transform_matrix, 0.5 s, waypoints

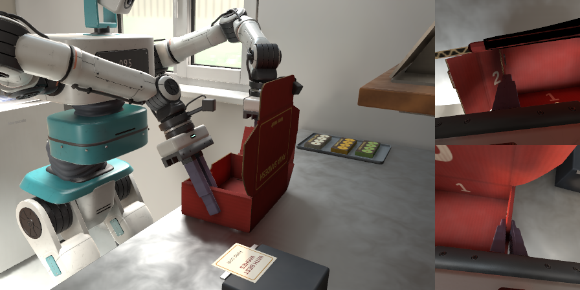R 530 -167 40, 51 2 -86, 4 -100 1, 9. L 524 68 71, 1 -1 -100, 3 -100 1, 0. Base. Camera 877 -794 404, -46 83 -30, 87 49 3
right matrix: 0.862 0.040 0.505 0.530 0.037 -0.999 0.016 -0.167 0.505 0.005 -0.863 0.040; gripper: 0.009
left matrix: 0.999 0.033 0.009 0.524 0.034 -0.999 -0.008 0.068 0.009 0.008 -1.000 0.071; gripper: 0.000
base: 0.000 0.000 0.000

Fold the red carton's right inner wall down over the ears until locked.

right matrix: 0.864 0.037 0.502 0.531 0.033 -0.999 0.017 -0.169 0.502 0.002 -0.865 0.040; gripper: 0.000
left matrix: 0.999 0.034 0.000 0.525 0.034 -0.999 -0.010 0.072 -0.001 0.010 -1.000 0.068
